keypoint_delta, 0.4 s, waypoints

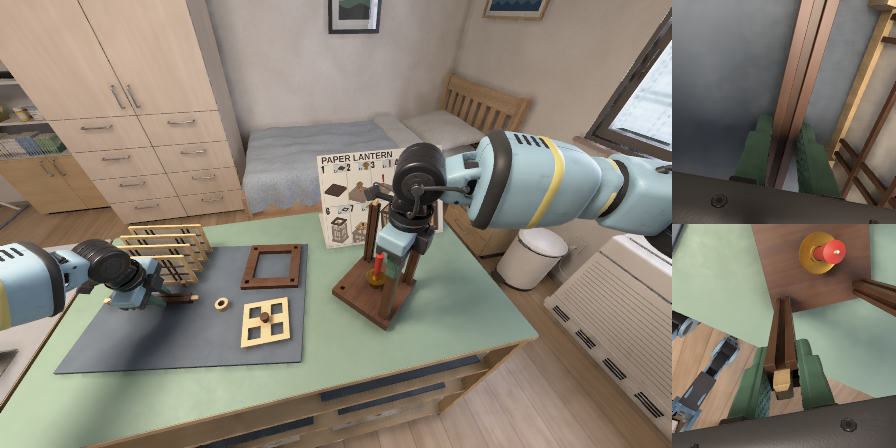R 119 386 312, 0 100 0, 62 0 78, 22. L -457 573 361, 1 97 22, -4 -22 97, 21. Base. Camera 607, 0 66 75, 100 0 0

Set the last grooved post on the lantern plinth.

R500502500513499517487500483 L500455501500505480499496521 B500500500
